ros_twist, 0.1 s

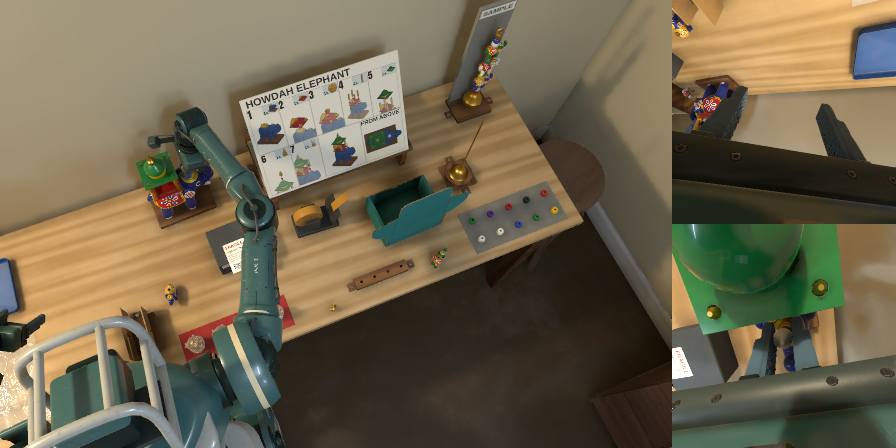R 629 -255 930, 0 29 -96, 100 -3 0, 17. L 399 210 1006, 48 -32 -82, 56 83 0, 76. Base. Camera -172 -271 2325, 32 -18 -93, -45 -89 2

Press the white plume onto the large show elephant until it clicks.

right_twist: {linear: {x: -0.005, y: 0.002, z: 0.018}, angular: {x: 0.00, y: 0.00, z: 0.00}}
right_gripper: {position: 0.009}
left_twist: {linear: {x: 0.000, y: 0.000, z: 0.000}, angular: {x: 0.00, y: 0.00, z: 0.00}}
left_gripper: {position: 0.076}
cmd_vel: {linear: {x: 0.000, y: 0.000}, angular: {z: 0.00}}
